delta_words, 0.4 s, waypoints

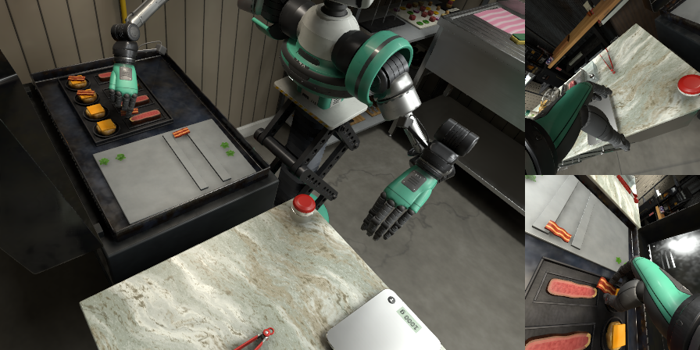R -303 779 955, -17 98 -4, 27 1 -96, 10, tips 15 29 125, 16 63 125, 6 45 65, -10 42 59, -22 41 53. L 363 655 534, 0 100 0, 76 0 65, 96, tips 15 12 123, 21 -106 124, 4 -106 125, -13 -107 122, -28 -104 102. Base. Camera 848, 10 72 69, 99 -14 0

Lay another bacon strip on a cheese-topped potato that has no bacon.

R left 90 away 28 tipnear 1 cw 7 tipleft 4 close 10t500508498i501493498m500500500r500499501l500499500 L near 1 B500500500
